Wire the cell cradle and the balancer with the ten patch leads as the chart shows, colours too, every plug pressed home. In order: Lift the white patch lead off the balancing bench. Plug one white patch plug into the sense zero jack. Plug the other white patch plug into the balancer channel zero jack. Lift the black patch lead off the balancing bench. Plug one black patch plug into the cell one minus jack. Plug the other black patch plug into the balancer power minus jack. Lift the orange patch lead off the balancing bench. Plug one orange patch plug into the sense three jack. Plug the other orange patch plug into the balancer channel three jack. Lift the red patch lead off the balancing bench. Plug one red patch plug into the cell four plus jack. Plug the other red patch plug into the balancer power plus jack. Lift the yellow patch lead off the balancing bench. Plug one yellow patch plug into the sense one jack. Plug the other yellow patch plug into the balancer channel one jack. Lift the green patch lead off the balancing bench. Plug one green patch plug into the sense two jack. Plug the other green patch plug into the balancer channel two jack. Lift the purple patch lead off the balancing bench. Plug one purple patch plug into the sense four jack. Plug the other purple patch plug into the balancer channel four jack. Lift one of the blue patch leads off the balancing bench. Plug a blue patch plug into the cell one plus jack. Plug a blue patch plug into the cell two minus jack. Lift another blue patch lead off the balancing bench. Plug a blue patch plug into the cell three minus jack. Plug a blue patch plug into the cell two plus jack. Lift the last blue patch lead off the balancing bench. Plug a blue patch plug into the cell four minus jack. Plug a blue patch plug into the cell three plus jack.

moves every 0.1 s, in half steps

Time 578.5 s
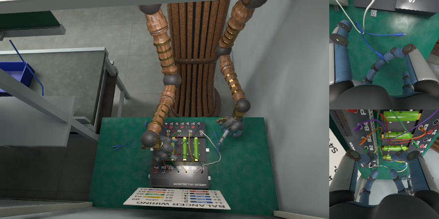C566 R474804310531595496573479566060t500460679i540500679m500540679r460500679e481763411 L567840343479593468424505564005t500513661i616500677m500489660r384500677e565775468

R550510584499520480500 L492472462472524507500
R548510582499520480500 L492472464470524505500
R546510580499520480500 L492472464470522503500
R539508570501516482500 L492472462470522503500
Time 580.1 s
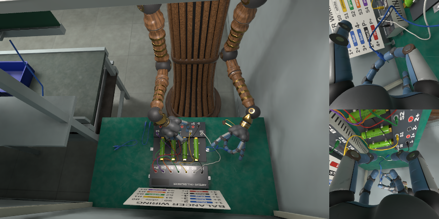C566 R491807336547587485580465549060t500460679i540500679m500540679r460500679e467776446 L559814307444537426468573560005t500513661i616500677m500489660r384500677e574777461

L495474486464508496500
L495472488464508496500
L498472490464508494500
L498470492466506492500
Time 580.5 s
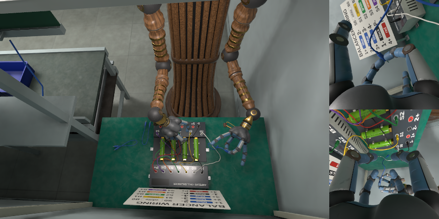C566 R491807336547587485580465549060t500460679i540500679m500540679r460500679e467776446 L558808304440518422475588540005t500513661i616500677m500489660r384500677e576777459

L498468492465504488500
L498466494467504485500
L498464496469504483500
L498468498471502483500
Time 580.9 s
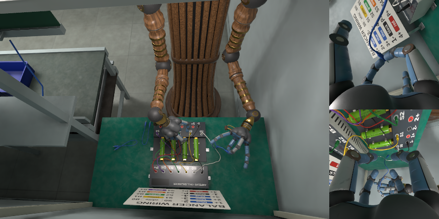C566 R491807336547587485580465549060t500460679i540500679m500540679r460500679e467776446 L557800302439505421486598517005t500513661i616500677m500489660r384500677e576777457

L498476498477502487500
L498484500486502493500
hold
L500496502
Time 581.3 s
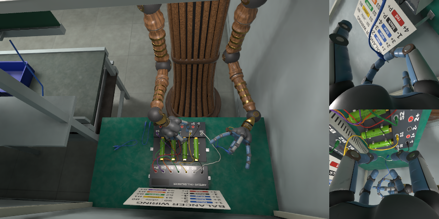C566 R491807336547587485580465549060t500460679i540500679m500540679r460500679e467776446 L557796301438500421493600505005t500513661i616500677m500489660r384500677e577777457

hold
hold
hold
hold
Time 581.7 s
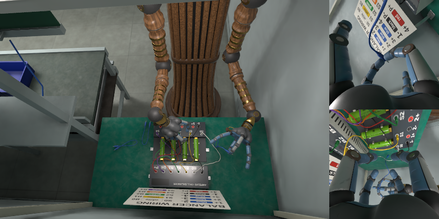C566 R491807336547587485580465549060t500460679i540500679m500540679r460500679e467776446 L557796301438500421493600505005t500513661i616500677m500489660r384500677e577777457

hold
L498496504
hold
hold
hold
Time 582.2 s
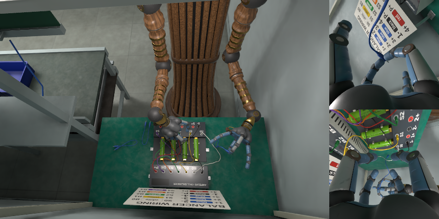C566 R491807336547587485580465549060t500460679i540500679m500540679r460500679e467776446 L557796301438500421493600505005t500513661i616500677m500489660r384500677e577777457

hold
hold
L509494520
L520488541
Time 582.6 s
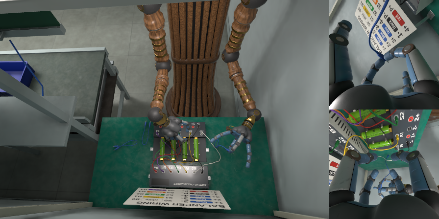C566 R491807336547587485580465549060t500460679i540500679m500540679r460500679e467776446 L558795304438500421493600506005t500513661i616500677m500489660r384500677e576777458

L527482559e468496535
L531478567
L529476563
R502500502500502500500 L524476553
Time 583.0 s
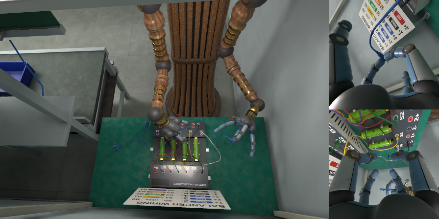C566 R491807336547587485580465548060t500460679i540500679m500540679r460500679e467776446 L565791318439500421493600506005t500513661i616500677m500489660r384500677e569776468

R518504503500506500500 L518474533
R538506508500512500500 L509470516
R561510513498518500500 L502466506
R577512519498524500500 L500464504
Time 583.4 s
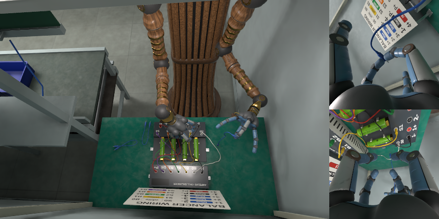C566 R501809338545587480585465539060t500460679i540500679m500540679r460500679e463777451 L567784321439500421493600506005t500513661i616500677m500489660r384500677e566775471

R585514522500528500500 L500454504
R589514522500528498500 L500444502
R589514520498526498500 L500428502498500500500
R589514520498526500500 L500414502
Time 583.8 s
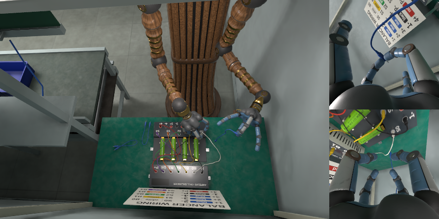C566 R521813341540587471591465520060t500460679i540500679m500540679r460500679e459777457 L567770321439500421493600505005t500513661i616500677m500489660r384500677e567775471

R587514520498528500500 L500410502
R583514520500526500500 L500412502
R567512517500520498500 L500426502
R547506512498514498500 L498446502
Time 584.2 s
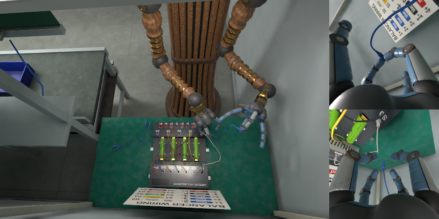C566 R538816344534587464594465504060t500460679i540500679m500540679r460500679e461777457 L567753321439500421493600505005t500513661i616500677m500489660r384500677e568776470

R522502507 L498470502
R506500504
R498500502500500500500
R498498502
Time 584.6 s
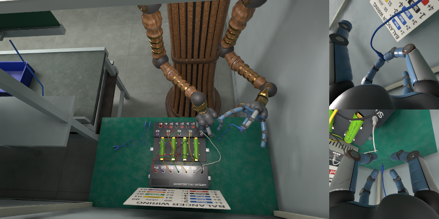C566 R540816345533587463594465502060t500460679i540500679m500540679r460500679e461777457 L567751321439500421493600505005t500513661i616500677m500489660r384500677e569776469

L498498504
hold
hold
hold
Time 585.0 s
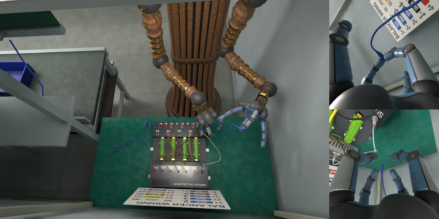C566 R540816345533587463594465502060t500460679i540500679m500540679r460500679e461777457 L567751321439500421493600505005t500513661i616500677m500489660r384500677e569776469

hold
hold
hold
hold
hold
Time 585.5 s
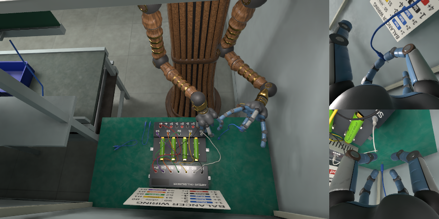C566 R540816345533587463594465502060t500460679i540500679m500540679r460500679e462777457 L567751321439500421493600505005t500513661i616500677m500489660r384500677e569776469

hold
Lm498516488r501500500
hold
hold
hold
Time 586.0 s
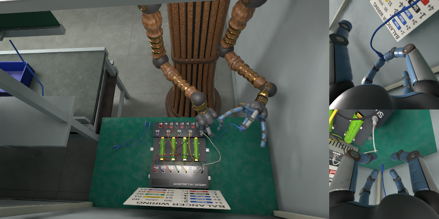C566 R540816345533587463594465502060t500460679i540500679m500540679r460500679e462777457 L567751321439500421493600505005t500513661i616500677m500489660r385500677e569776469

hold
hold
hold
hold
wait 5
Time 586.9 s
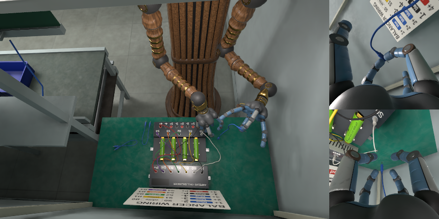C566 R540816345533587463594465502060t500460679i540500679m500540679r460500679e462777457 L567751321439500421493600505004t500513661i616500677m500489661r385500677e569776469

hold
hold
hold
hold
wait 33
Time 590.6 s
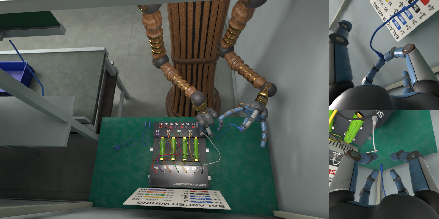C566 R540816345533587463594465502060t500460679i540500679m500540679r460500679e462777457 L567751321439500421493600505004t500513661i616500677m499489661r385500677e569776469

R498506496494500496500t500502500i497500500m500498500r502500500
R497512488486500493500t500502499i497500499m500497499r503500499 Lm500516487
R505512478486500493500t500506498i491500497m500491497r509500497
R519508469488500495500t500504500i497500500m500496500r504500500
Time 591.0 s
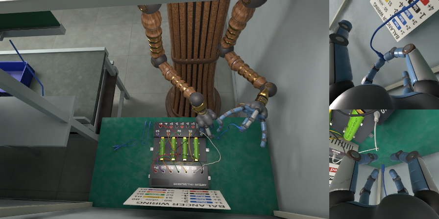C566 R540818341537583457592462505054t500463678i536500678m500536678r464500678e459777458 L567751321439500421493600505004t500513661i616500677m500489660r385500677e569776469

R528504465t500503500i495500499m500496499r504500499
R531500467498500498500t500499501i501500501m500502501r498500501
R527498473t500503501i497500501m500497501r503500501
R519498481m500498501r502500501
